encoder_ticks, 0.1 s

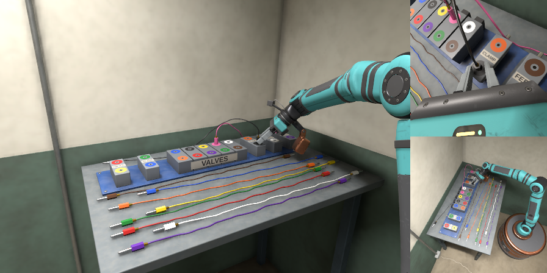R joints 27 15 95 47 66 88, 815 -222 74, 46 51 -73, 73 -68 -2, 27. Base. Camera 11 512 452, 82 -48 -32, -50 -86 0
2358,2220,3124,2579,2795,3049,27,0,0,2048

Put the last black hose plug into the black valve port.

2365,2211,3107,2571,2818,3065,27,0,0,2048
